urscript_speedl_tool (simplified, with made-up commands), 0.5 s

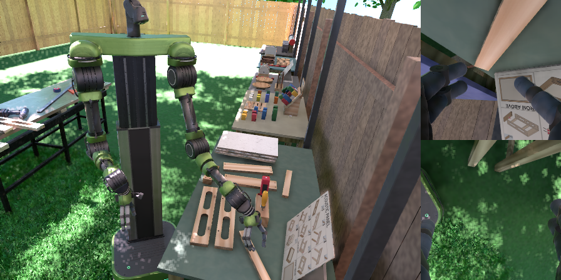R -322 957 993, 19 94 -29, 1 -29 -96, 126, tips 0 -75 146, 12 74 147, -12 74 147. L 270 992 904, 21 75 -62, 86 16 49, 53, tips 0 36 146, 12 -35 147, -12 -34 147. Base. Camera 1867, 3 46 89, 100 -6 0

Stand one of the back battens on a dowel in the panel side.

right: speedl(in_tool([0.000, 0.000, 0.000, 0.00, 0.00, 0.00]), a=5)
right: rq_move(0)
right: set_thumb([0.000, 0.000, 0.000])
right: set_index([0.000, 0.000, 0.000])
right: set_middle([0.000, 0.000, 0.000])
left: speedl(in_tool([0.101, 0.024, -0.017, -0.02, 0.52, 0.42]), a=5)
left: rq_move(147)
left: set_thumb([0.000, 0.000, 0.000])
left: set_index([0.000, 0.000, 0.000])
left: set_middle([0.000, 0.000, 0.000])
set_base([0.000, 0.000, 0.000])
